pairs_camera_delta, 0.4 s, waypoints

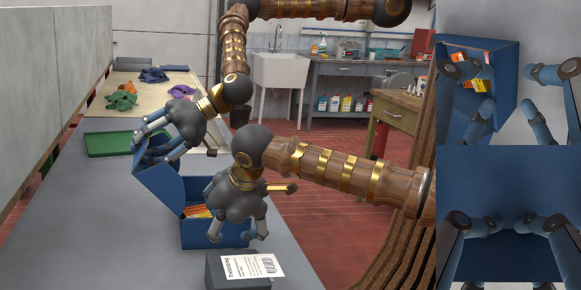R -191 13 999, -84 53 6, -26 -31 -91, 31, tips 0 -25 178, 23 2 178, -1 26 179, -26 1 179. L 30 182 927, -12 64 76, 77 55 -34, 64, tips 0 42 179, 42 0 179, 1 -42 179, -41 0 179. Base. Camera 558, 6 -94 -33

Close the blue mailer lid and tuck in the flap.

R: position x=-23 y=+30 z=+7 rotation rx=-1.8 ry=-3.7 rz=+10.8 grip=+1 thumb thumb_x=+0 thumb_y=-1 thumb_z=+1 index index_x=+3 index_y=-2 index_z=+1 middle middle_x=+1 middle_y=-1 middle_z=+0 ring ring_x=+1 ring_y=-1 ring_z=+0 | L: position x=+0 y=+7 z=+3 rotation rx=-1.1 ry=-0.1 rz=-0.4 grip=-1 thumb thumb_x=+0 thumb_y=+0 thumb_z=+0 index index_x=-2 index_y=+3 index_z=+0 middle middle_x=-6 middle_y=+1 middle_z=+0 ring ring_x=+0 ring_y=+0 ring_z=+0 | base forward=+0 left=+0 turn_left=+0.0
